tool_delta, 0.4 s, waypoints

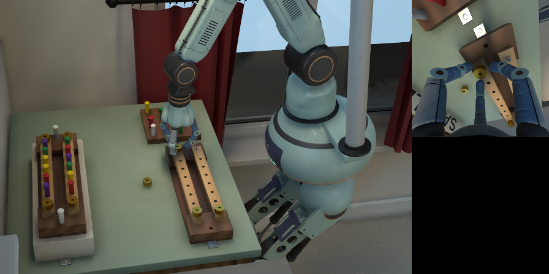R -22 1085 1443, 0 100 0, 73 0 -68, 38, tips 0 -27 147, 23 13 147, -23 13 146. Base. Camera 1155, 3 59 81, 100 -5 0

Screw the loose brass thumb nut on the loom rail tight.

R500500501500500410488t500506500i494497500m505498500 B500500500
